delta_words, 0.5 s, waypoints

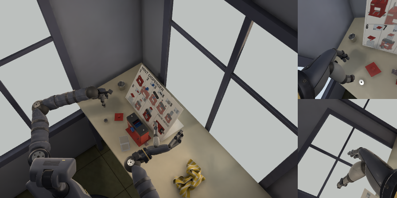R 85 1133 567, 31 -23 92, 95 0 -32, 96, tips 15 -12 123, 21 106 124, 4 106 125, -13 107 122, -28 104 102. L -283 1536 964, 14 98 -17, -2 -17 -98, 56, tips 15 -12 125, 24 -83 126, 6 -83 126, -10 -40 66, -21 -39 59. Base. Camera 1686, 0 84 54, 100 0 0

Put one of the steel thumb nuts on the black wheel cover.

R right 0 L left 75 down 26 away 55 tipaway 3 ccw 20 tipleft 7 close 2t500500500i500502500m500502500r500500501l500500499 B500500500
